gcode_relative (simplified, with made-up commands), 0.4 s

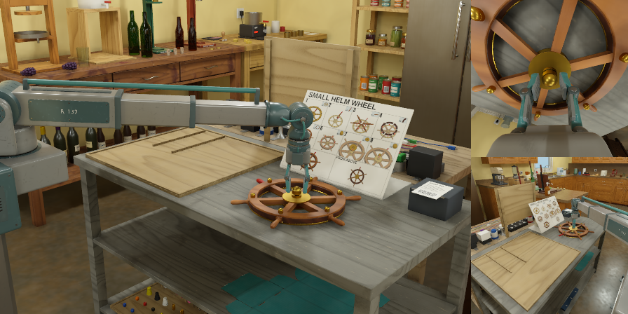R 678 -539 56, 0 1 -100, 58 -81 0, 37. Camera -557 -1486 703, 67 66 -33, 70 -72 0

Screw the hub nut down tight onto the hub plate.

G91 G1 X0.0 Y-0.1 Z0.0 A0.0 B-0.1 C46.1 S37.0
